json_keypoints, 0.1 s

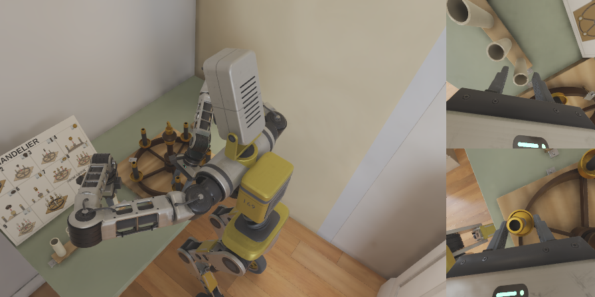R 240 91 92, 8 47 -88, 99 -17 0, 53. L 394 291 89, 0 0 -100, 64 -77 0, 50. Base. Camera -284 627 1147, 36 -57 -74, -79 -61 8
{"right": {"points": [230.1, 34.5, 197.1, 203.9, 97.4, 91.8, 275.5, 84.9, 91.6]}, "left": {"points": [394.1, 290.3, 209.0, 417.0, 263.9, 88.9, 371.9, 317.6, 89.0]}, "base": [0.0, 0.0, 0.000]}

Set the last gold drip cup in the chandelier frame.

{"right": {"points": [230.4, 33.5, 181.4, 209.5, 95.9, 76.2, 271.3, 85.0, 76.2]}, "left": {"points": [394.1, 290.3, 209.0, 417.0, 263.9, 89.0, 371.9, 317.6, 89.1]}, "base": [0.1, 0.0, 0.000]}
